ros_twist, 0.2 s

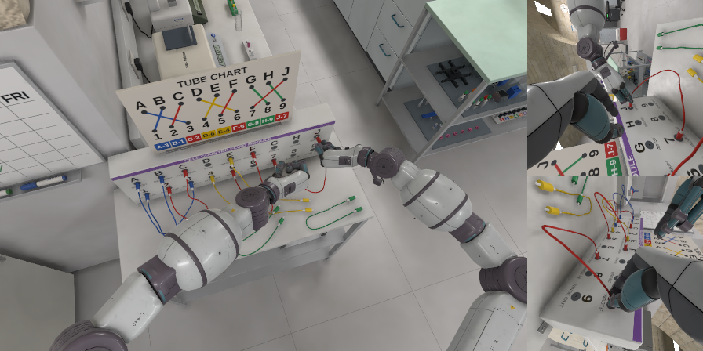R 932 -324 1045, 87 4 -50, -1 100 5, 0, tips 20 46 155, 27 63 155, 9 56 79. L 848 -164 1133, 84 -21 -50, 21 98 -6, 8, tips 21 -38 153, 23 -78 155, 8 -54 93. Base. Camera 427 47 2002, 42 -13 -90, -29 -96 0

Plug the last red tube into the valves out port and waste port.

right_twist: {linear: {x: 0.012, y: 0.001, z: -0.004}, angular: {x: 0.00, y: 0.00, z: 0.00}}
right_gripper: {position: 0.000}
right_thumb: {thumb_x: 0.000, thumb_y: 0.000, thumb_z: 0.000}
right_index: {index_x: 0.000, index_y: 0.000, index_z: 0.000}
right_middle: {middle_x: 0.000, middle_y: 0.000, middle_z: 0.000}
left_twist: {linear: {x: 0.000, y: 0.000, z: 0.000}, angular: {x: 0.00, y: 0.00, z: 0.00}}
left_gripper: {position: 0.008}
left_thumb: {thumb_x: 0.000, thumb_y: 0.000, thumb_z: 0.000}
left_index: {index_x: 0.000, index_y: 0.000, index_z: 0.000}
left_middle: {middle_x: 0.000, middle_y: 0.000, middle_z: 0.000}
cmd_vel: {linear: {x: 0.000, y: 0.000}, angular: {z: 0.00}}
